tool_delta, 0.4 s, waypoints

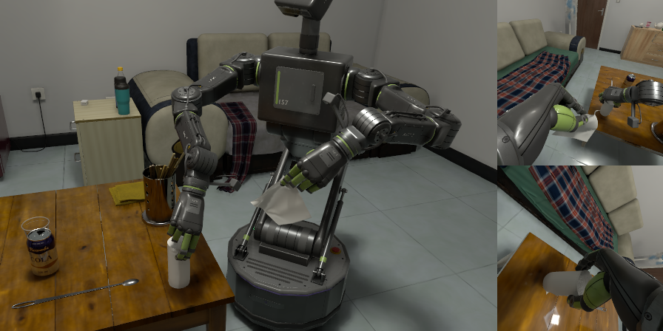R -136 645 862, -35 94 0, 15 6 -99, 50, tips 15 10 124, 24 74 125, 7 77 126, -10 43 56, -22 42 51. L 109 440 848, -55 76 34, 54 1 84, 0, tips 15 -39 125, 18 -52 126, 6 -45 63, -10 -43 56, -22 -42 51. Camera 1323, 2 43 90, 100 -5 0

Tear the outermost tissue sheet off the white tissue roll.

R500500500500500500529t500489500i500522501m500518500r500498507l501498505 L500500500500500500501t501488496i501511496m500500500r500500500l501501500
